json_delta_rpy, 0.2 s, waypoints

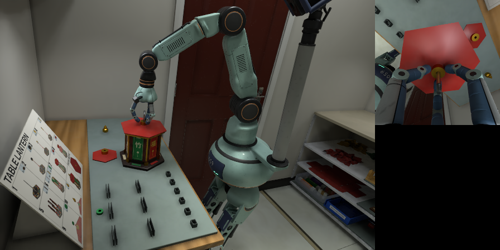R 427 -100 211, 1 -1 -100, 35 -94 1, 33, tips 0 -24 147, 22 13 146, -20 12 146. Base. Camera 664 823 626, -40 -82 -40, -92 38 13

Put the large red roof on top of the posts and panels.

{"arm": {"position": {"x": 13.5, "y": -5.1, "z": 21.0}, "rotation": {"roll": 0.0, "pitch": 0.0, "yaw": -0.5}, "grip": 0.32, "thumb": {"thumb_x": 0.0, "thumb_y": -6.4, "thumb_z": -0.1}, "index": {"index_x": 4.0, "index_y": 2.0, "index_z": 0.0}, "middle": {"middle_x": -5.5, "middle_y": 2.7, "middle_z": 0.2}}, "base": {"forward": 0.0, "left": -0.2, "turn_left": 0.0}}
